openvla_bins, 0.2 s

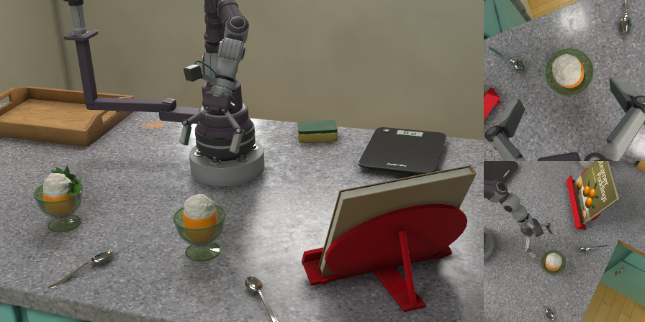R -62 -22 1344, -22 97 -12, -89 -15 43, 92. Camera 759, -6 -90 -44

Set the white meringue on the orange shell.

done
